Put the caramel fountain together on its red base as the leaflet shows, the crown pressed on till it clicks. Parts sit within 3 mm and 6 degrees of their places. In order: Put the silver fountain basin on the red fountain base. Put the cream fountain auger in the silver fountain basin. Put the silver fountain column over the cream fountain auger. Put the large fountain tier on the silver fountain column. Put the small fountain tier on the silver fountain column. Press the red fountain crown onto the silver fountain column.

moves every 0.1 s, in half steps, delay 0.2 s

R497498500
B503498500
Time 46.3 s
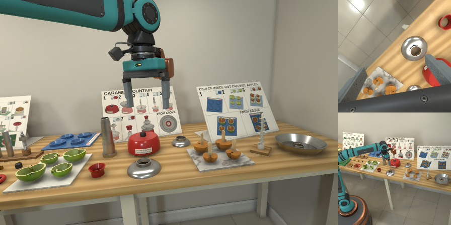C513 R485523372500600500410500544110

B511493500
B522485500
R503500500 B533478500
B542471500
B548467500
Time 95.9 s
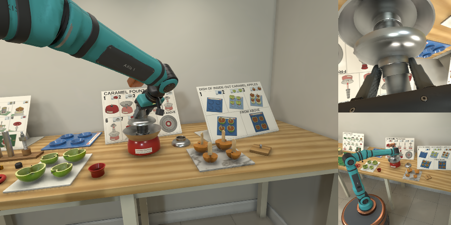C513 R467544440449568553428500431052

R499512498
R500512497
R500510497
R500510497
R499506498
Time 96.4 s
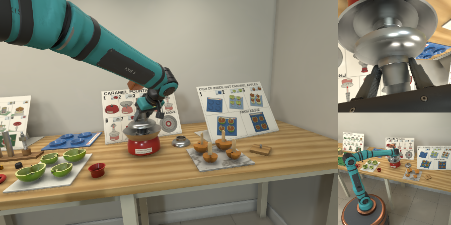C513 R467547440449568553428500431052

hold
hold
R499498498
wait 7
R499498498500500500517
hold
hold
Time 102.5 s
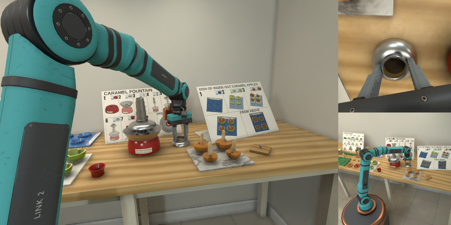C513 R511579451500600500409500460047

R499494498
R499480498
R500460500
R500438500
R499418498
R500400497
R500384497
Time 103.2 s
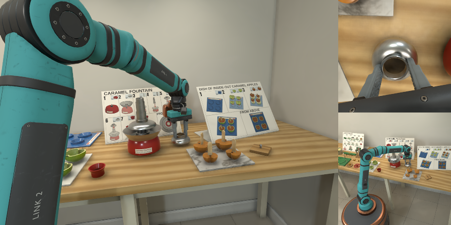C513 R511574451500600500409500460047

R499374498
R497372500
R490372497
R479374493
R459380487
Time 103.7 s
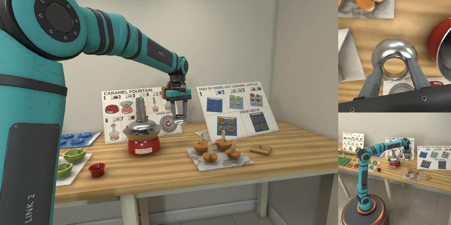C513 R511549451500600500409500460047

R437390481
R417406476
R405416474
R397426470
R392438471
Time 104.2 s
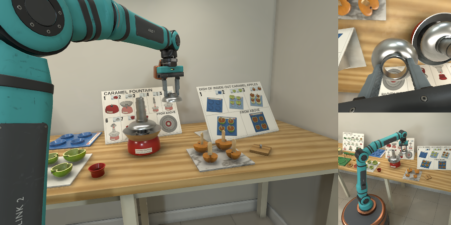C513 R501523448501600500409501460047

R391454469
R395474471
R409502473
R430526479
R459544487
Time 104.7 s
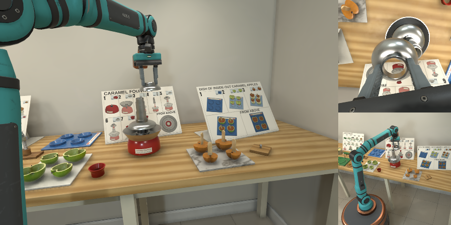C513 R477510442501600500409501459047

R481548492
R495544497
R499532498
R500516497
R500504497
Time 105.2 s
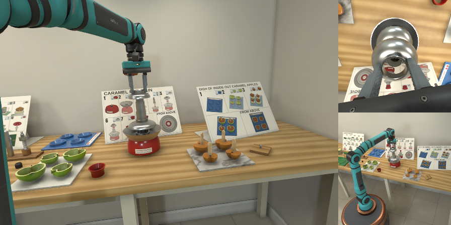C513 R468519439500600500409500460047

hold
hold
hold
R500502497
R500508497
R500510497
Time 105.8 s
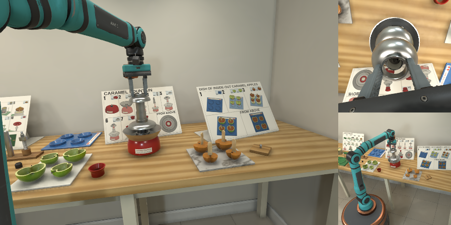C513 R468522439500600500409500460047

R500510497
R500510497
R500510497
R500510497
R500510497
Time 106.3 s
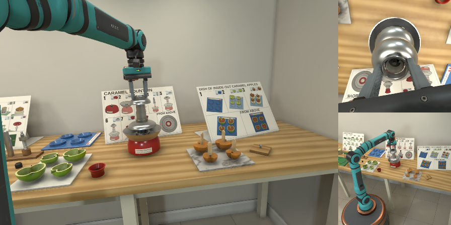C513 R468525439500600500409500460047

R500510497
R499510498
R499510498
R499510498
R500510497
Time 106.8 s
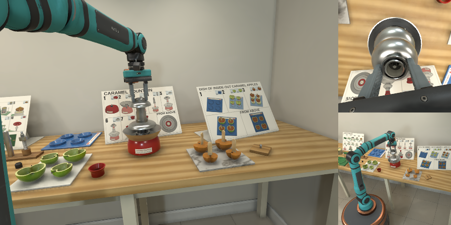C513 R468527439500600500409500460047

R500510497
R500510497
R500510497
R500510497
R499510498
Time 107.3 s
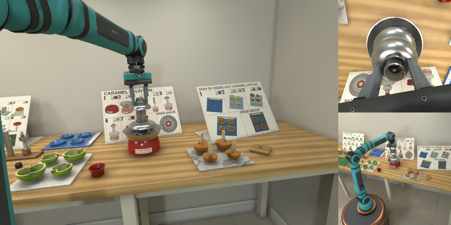C513 R468530439500600500409500460047

R500510500
R500510500
R502510499
R500510497
R500510497
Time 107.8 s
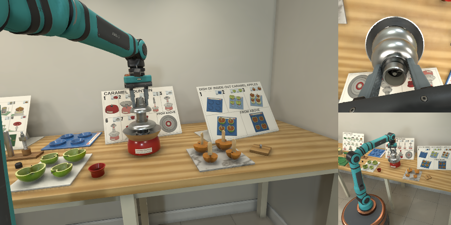C513 R468533439500600500409500460047

R499510498
R499510498
R499510498
R500510497
R500508497
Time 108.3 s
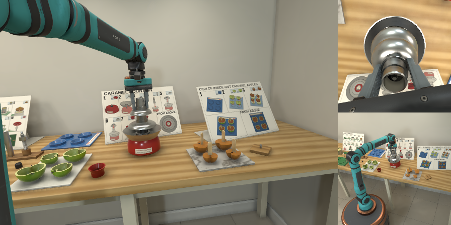C513 R468536439500600500409500460047

hold
R499500498
hold
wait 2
R500500497501500502516
hold
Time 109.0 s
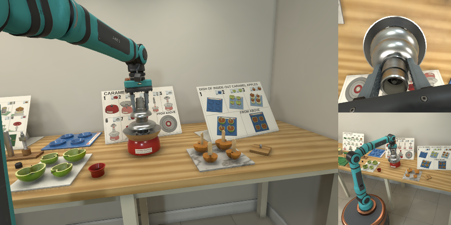C513 R468538439500600500409500460047

hold
R499498498500500500500
R499498498500500500503
R499488498
R500470497500500500505
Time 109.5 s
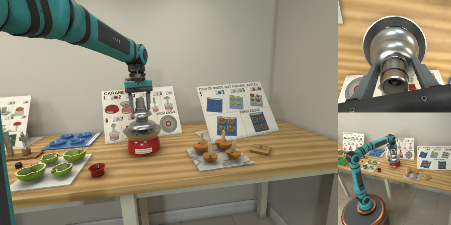C513 R468538439500600500409500460066

R500446497
R500424497500500500508
R494410489
R483404475500500500508
R464430449
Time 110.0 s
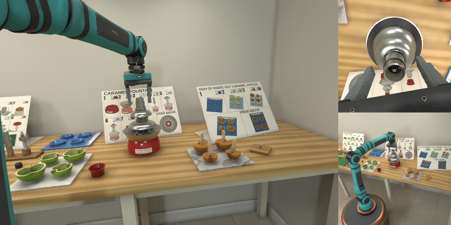C513 R468528439500600500409500460079

R445476421
R432526406
R430554402
R434568407
R436574410
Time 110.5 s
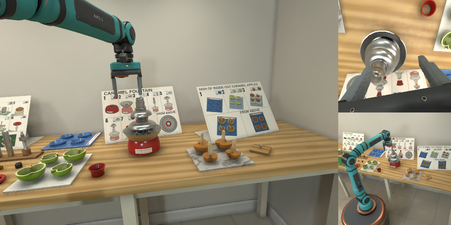C513 R458521425500600500409500460087

R439576413
R440580415
R442584418
R443590422
R451592432
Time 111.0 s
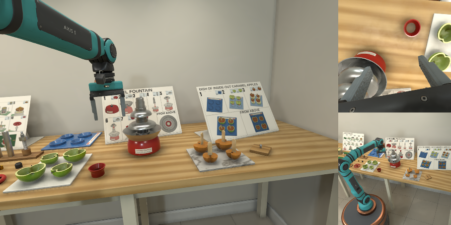C513 R443539405500600500409500460087

R459592443
R471586457
R479578471
R488568482
R493558491
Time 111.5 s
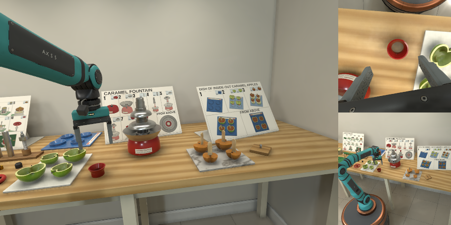C513 R434560392500600500409500460087

R498538494
R498518497
hold
hold
hold
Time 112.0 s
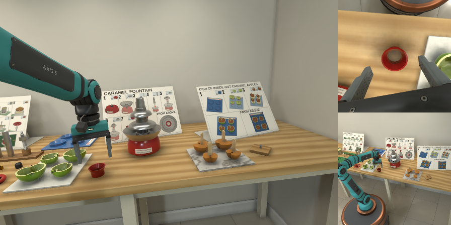C513 R433570390500600500409500460087

R500514500500500500495
R500532503500500500490
R500550503
R498552501
R500546497
R500534497
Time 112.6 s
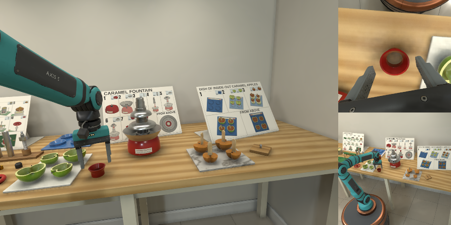C513 R433576391500600500409500460077

R500518497
R499506498500500500497
hold
hold
hold
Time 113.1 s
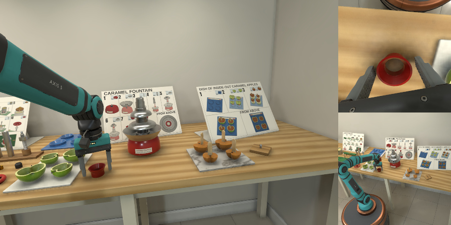C513 R433582390500600500409500460074

hold
hold
R499498498500500500473
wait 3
R502490499
R502472499
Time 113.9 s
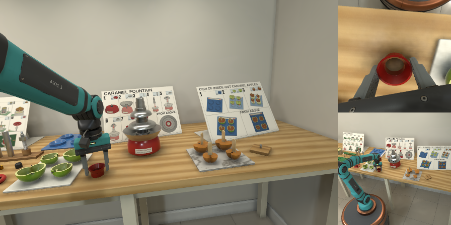C513 R433582391500600500409500460057

R502448499
R500428500
R505408506
R512392516
R522382531
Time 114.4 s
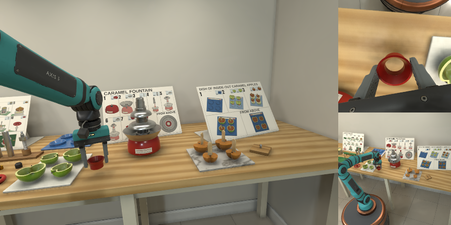C513 R433573391500600500409500460057

R533382545
R543388558
R551396567
R553402573
R557406578
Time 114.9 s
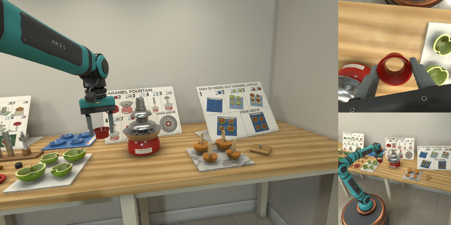C513 R440547400499600500409499460057

R561410579
R562414581
R562420581
R562426584
R561438579
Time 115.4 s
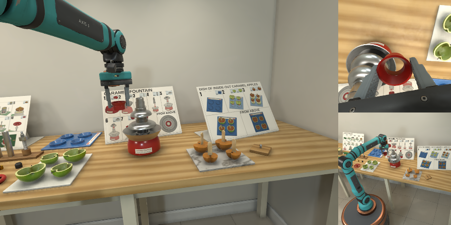C513 R453527418499600500409499460057

R558452576
R550472565
R540494553
R526514536
R515524519
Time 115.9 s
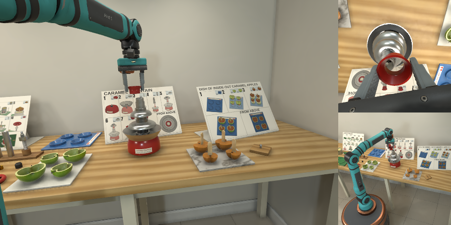C513 R465516435500600500409499460057

R507522505
R502512499
hold
hold
hold
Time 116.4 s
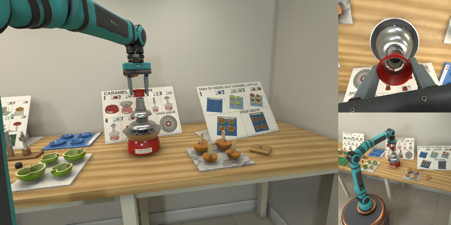C513 R468520439500600500409500460057

R500502497
R500508497
R500510497
R499510498
R499510498
R499510498
R500510497
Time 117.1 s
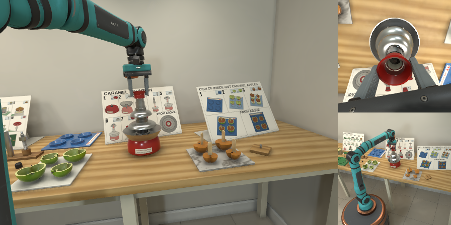C513 R468522439500600500409500460057

R500510497
R500510497
R500510497
R500510497
R500510497
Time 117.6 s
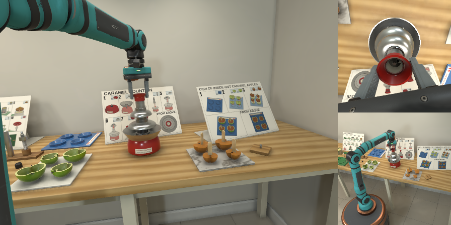C513 R468525439500600500409500460057

hold
hold
R500498497
hold
hold
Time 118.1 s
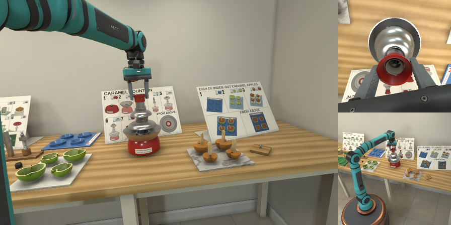C513 R468525439500600500409500460057

hold
R499498498
hold
R499498498500500500516
hold
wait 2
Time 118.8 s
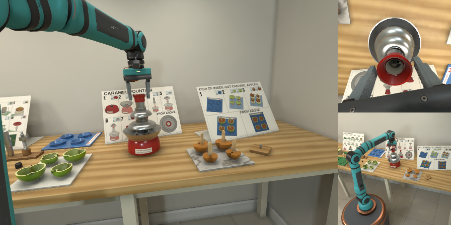C513 R468525439500600500409500460073

R500492497
R500480497
R500464497
R500448497
R498438491
R494434479
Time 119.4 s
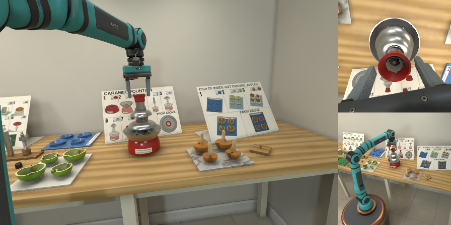C513 R468522439500600500409500460073

R491438466
R488452456
R487466454
R488478459
R491484469
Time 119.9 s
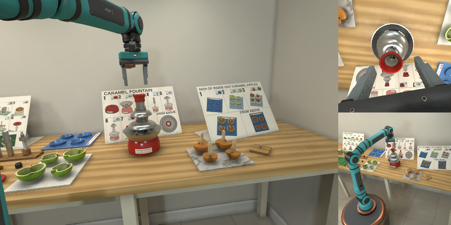C513 R466509433500600500409500460073

R495490481
hold
hold
hold
hold
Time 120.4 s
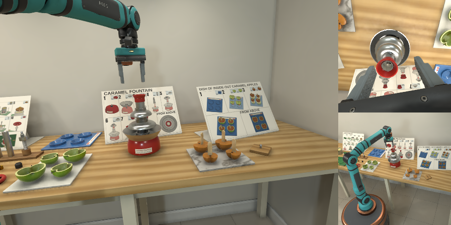C513 R465507428500600500409500460073

hold
hold
hold
hold
hold
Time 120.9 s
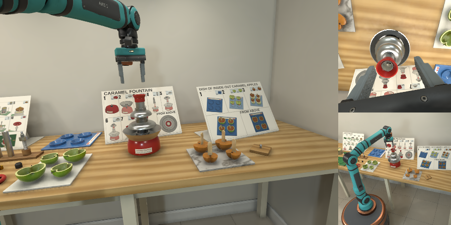C513 R465507428500600500409500460073

hold
hold
hold
hold
hold
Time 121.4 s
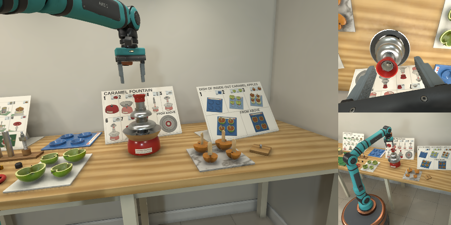C513 R465507428500600500409500460073

done
